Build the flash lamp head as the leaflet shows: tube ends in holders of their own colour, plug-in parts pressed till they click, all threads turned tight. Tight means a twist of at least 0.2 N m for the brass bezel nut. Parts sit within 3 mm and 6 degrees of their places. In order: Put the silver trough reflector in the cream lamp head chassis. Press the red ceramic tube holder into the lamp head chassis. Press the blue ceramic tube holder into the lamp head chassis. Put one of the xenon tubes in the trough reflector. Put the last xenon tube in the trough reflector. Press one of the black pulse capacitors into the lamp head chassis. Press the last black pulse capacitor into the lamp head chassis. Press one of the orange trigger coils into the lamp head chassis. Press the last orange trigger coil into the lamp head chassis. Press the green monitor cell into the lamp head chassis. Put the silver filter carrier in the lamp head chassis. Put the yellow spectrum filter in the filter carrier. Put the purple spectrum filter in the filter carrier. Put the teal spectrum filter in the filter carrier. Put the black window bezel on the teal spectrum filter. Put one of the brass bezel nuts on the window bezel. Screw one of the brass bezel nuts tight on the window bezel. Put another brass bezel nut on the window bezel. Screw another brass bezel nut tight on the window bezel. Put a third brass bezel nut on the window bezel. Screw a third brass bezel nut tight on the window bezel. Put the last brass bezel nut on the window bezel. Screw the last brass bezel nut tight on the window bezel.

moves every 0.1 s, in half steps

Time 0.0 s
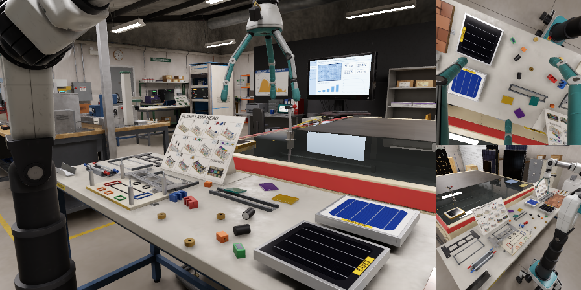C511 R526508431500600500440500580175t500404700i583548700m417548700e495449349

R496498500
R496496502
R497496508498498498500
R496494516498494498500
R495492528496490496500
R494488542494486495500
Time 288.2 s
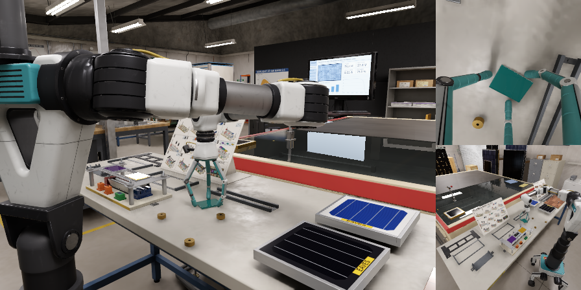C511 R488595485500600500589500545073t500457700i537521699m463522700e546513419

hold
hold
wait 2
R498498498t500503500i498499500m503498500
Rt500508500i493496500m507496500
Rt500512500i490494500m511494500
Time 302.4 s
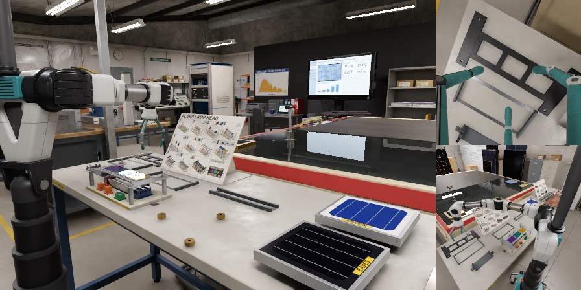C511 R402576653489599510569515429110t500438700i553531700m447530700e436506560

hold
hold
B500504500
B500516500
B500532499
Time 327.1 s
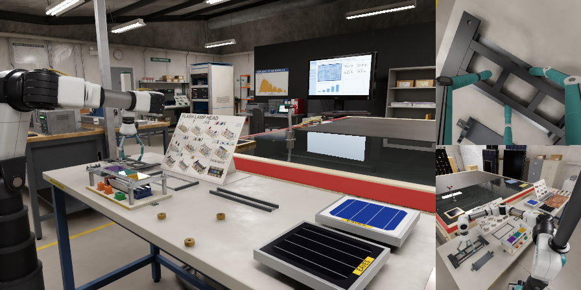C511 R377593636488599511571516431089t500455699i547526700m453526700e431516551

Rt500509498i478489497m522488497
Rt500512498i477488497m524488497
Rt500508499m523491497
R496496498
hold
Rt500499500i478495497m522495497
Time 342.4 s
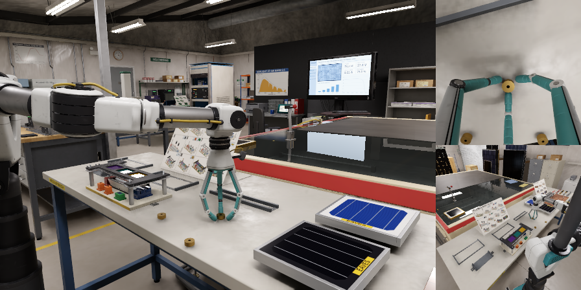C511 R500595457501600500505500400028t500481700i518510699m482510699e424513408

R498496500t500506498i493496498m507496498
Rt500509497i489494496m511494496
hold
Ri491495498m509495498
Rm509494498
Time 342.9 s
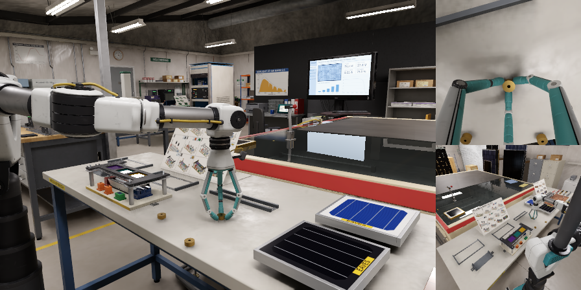C511 R500595457500600500505500400020t500484698i515508698m485509698e424513408

hold
Rm509494497
hold
hold
R496478504
R491458505500496500500
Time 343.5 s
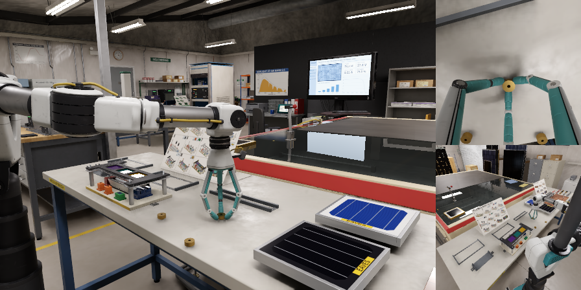C511 R500594457500600500505500400020t500484698i515508699m485509699e424513408

R474432516500484500500
R453418528500468500500
R423414547500446500500
R400420560500426502500e485468468
R382430571500414502500
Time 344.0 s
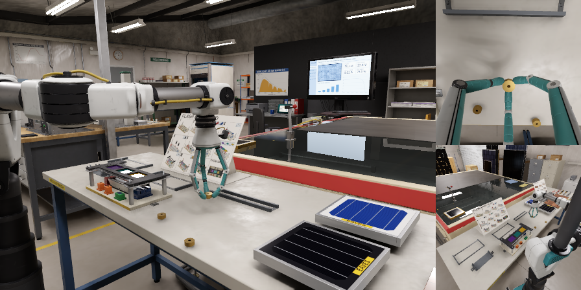C511 R488579465501600500535500406020t500484698i514508699m485509699e423507403

R374442574500406502500
R372450578500404502500
R370456578500402502500t500505499i491497497
R370460580500402502500
R370464580500402502500
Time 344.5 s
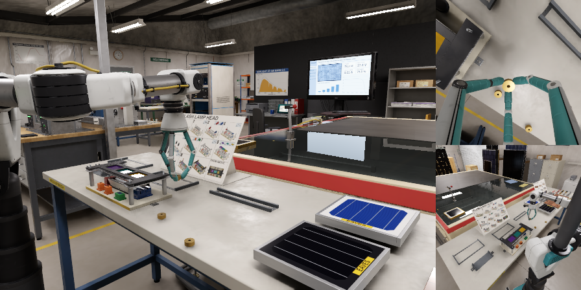C511 R463570480501600500586499448020t500484699i514509698m485508699e421504400

R370466580500402502500
R370468580500402502500
R368470579500402502500e519488536
R370472580500404502500
R370472578500404502500
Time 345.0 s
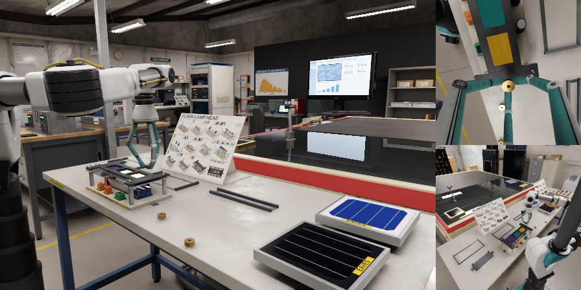C511 R437564495501600500599499513020t500484699i514509698m485508699e425502407

R370474578500404502500
R370476578500402502500
R370476580500402502500
R370478580500402502500i492496497m511495496
R370480580500402502500e528490605
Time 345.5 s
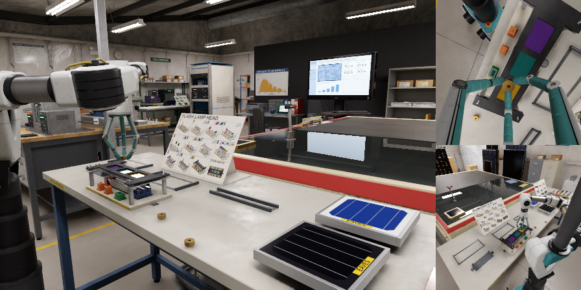C511 R411560510500600500569500573020t500484699i514508698m485508699e431500423

R368482579500402502500e523486617
R370482578500404500500
R370484578500404500500
R370488576502404502500
R380494571500410502500
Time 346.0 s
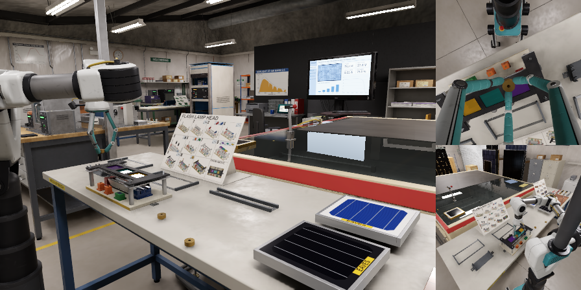C511 R385557526500600500508500600020t500484699i514508698m486509699e434498450

R395500564502422502500
R421508546500442500500
R447516531502462500500
R470514515
hold
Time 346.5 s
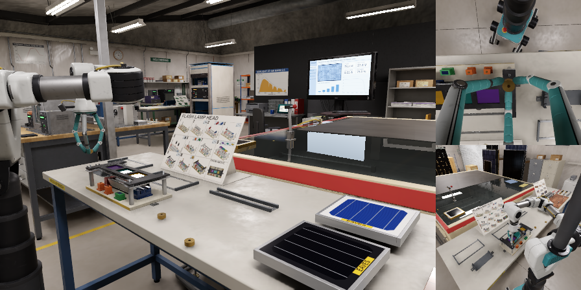C511 R373559533500600500476500597020t500484699i514508698m486509699e432499468

hold
hold
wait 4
R498500502m509494496
hold
hold
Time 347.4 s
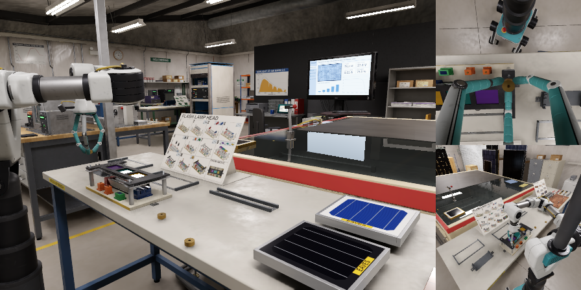C511 R373560533499600500475499597020t500484699i514508698m485508698e432499468

R496508502500494500500
R496518502500490500500
R496530502498482500500
R496538502498480500500
R496542502500478500500
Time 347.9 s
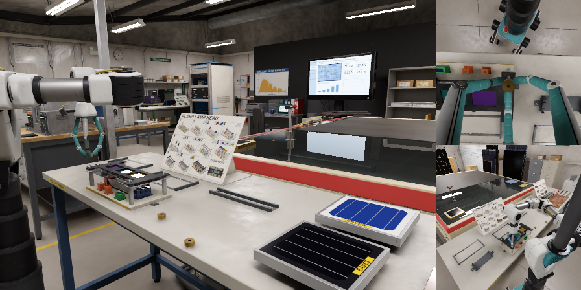C511 R372564533499600500468500595020t500484699i514508698m485508698e432502469

R496540502500478500500
R496532500
R498520502
R498514502
R498510502500498500500
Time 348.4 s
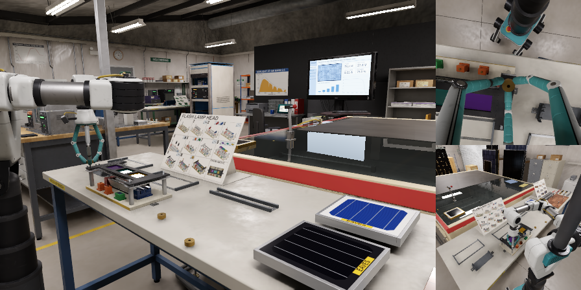C511 R372570533499600500459500591020t500484699i514508698m485508698e432506468

hold
hold
hold
hold
R498504502
R498506502500500498500
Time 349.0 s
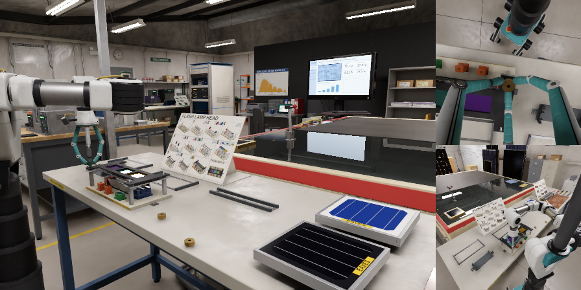C511 R372571533499600500458500591020t500484699i514508698m485508698e432507468

R498510502
R498508502500508498500
R498506502500546498500
R498502502500592500500
R498500502500628500500
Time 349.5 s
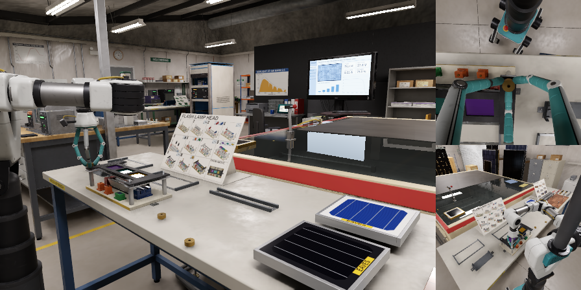C511 R372573533500600500469500595020t500484699i515508698m486509698e432507468

R498500502500644500500
R498500500500650500500
R498500500500650500500t500506498i490499498m508494498
R498500500500652500500
R498500502500652500500e500500496
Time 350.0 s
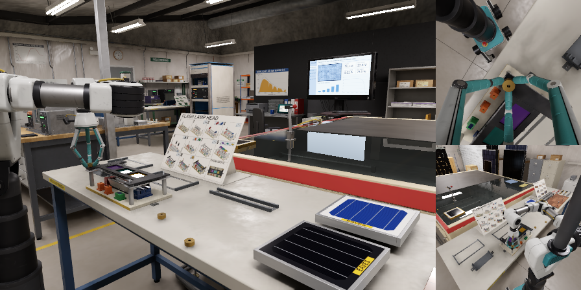C511 R372573533499600500570500572020t500484699i515508699m486509698e432509468

R498500502500652500500
R498500502500652500500
R498500500500652500500
R498500500500652500500
R498500500500652500500
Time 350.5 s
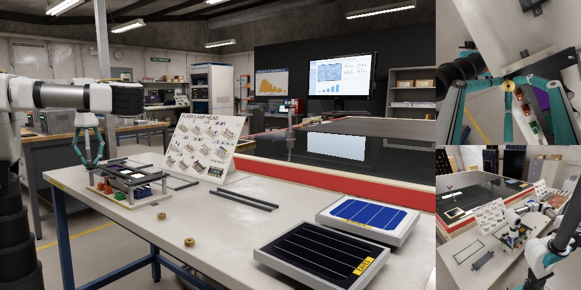C511 R372573534499600501599501486020t500484699i515508699m486508699e432509468

R498500500500652500500
R498500500500652500500
R498500500498652500500
R498500500498652500500
R498500500498652498500
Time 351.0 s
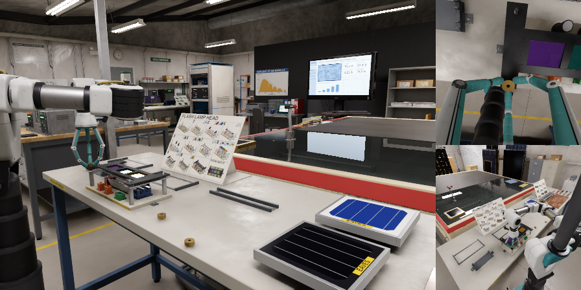C511 R372573534499600500528500404020t500483699i515508699m486508699e432511468

R496500500500652498500
R496500500500652498500
R496500500500652500500
R496500502500652500500
R496500502500652500500
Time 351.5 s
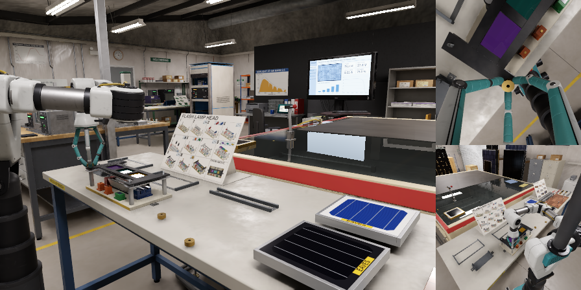C511 R372573533500600500439500421020t500483699i514508698m485508699e431513469

R496498502500652500500e502478496
R498498502500652500500
R498498502500652500500e505472492
R498500502500652500500
R498500502500644500500t500505499i493499498m507495497
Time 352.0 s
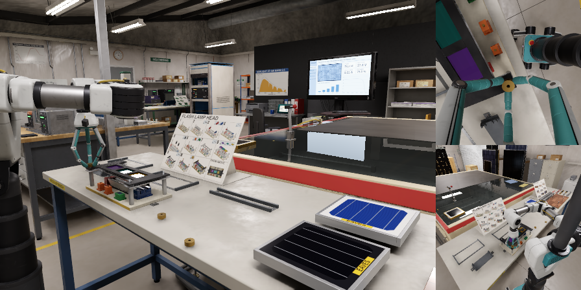C511 R372573533500600500403500524020t500484699i514508699m485508699e432509468

R498500502500606500500t500501499i498500499m502498499
Rt500499500i501500500m499500500
Rt500498500i501501500
Rt500498500i501501500m498501500
Rt500497500i501502500m498501500
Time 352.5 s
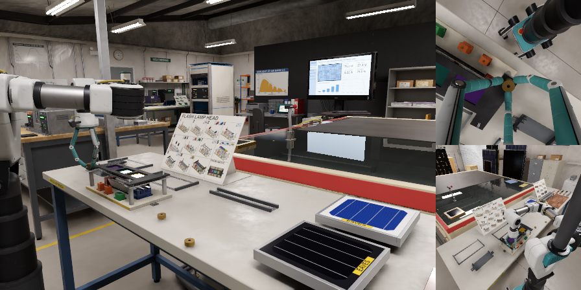C511 R372573533500600500424500565024t500482699i516509699m484509699e432510468

Ri502502500m498501500
Ri501501500
Rt500499500i502501500m498501500
Rt500498500
Rt500498501i502501501
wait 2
R496498502500454500500
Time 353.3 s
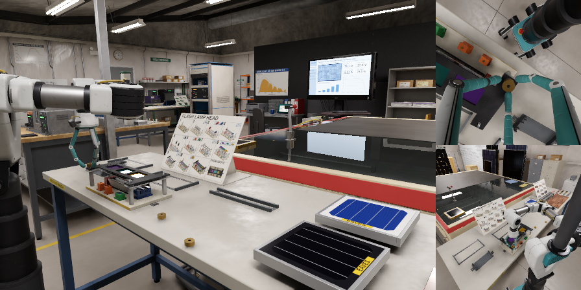C511 R372573533500600500424500565033t500477700i520511700m481511699e432510468

R496498502500408500500
R496498502500370500500
R498500500500356500500
R498500500500350498500
R498500500500350498500
